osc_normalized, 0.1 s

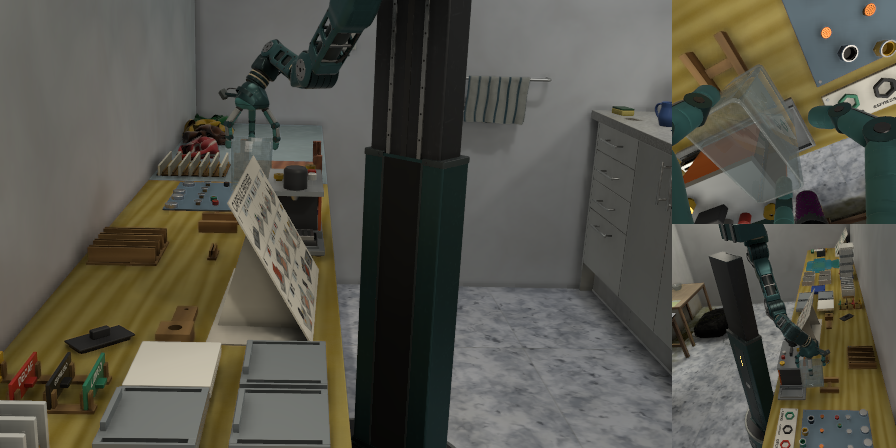R -46 -499 217, -1 -3 -100, -98 22 0, 99, tips 0 -69 152, 29 17 150, -61 35 152. Base. Camera 1470 1143 620, -72 -63 -27, -66 75 3

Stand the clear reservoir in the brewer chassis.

[-0.107, 0.084, -0.024, 0.019, -0.007, -0.013, -0.13, 0.000, 0.000, 0.000, 0.000, 0.000, 0.000, 0.006, 0.000, 0.000, 0.000, 0.000, 0.000]
